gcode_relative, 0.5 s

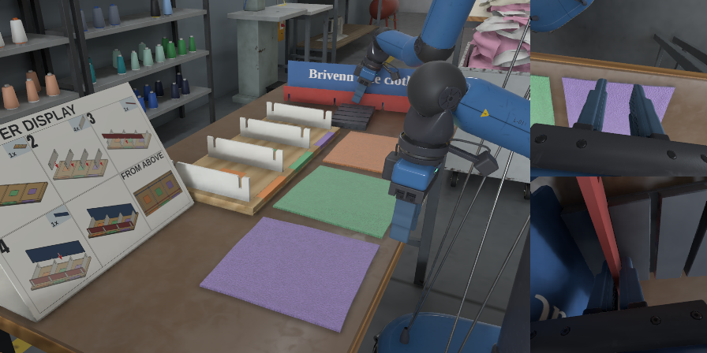R 149 -736 43, 26 -24 -94, 47 88 -9, 10. L 401 220 129, 6 -5 -100, 64 77 0, 30. Base. Camera 708 812 527, -13 -89 -44, -99 15 -1

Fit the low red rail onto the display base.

T1 G91 G1 X13.1 Y18.0 Z71.1 A-0.1 B0.1 C1.4 S0.0
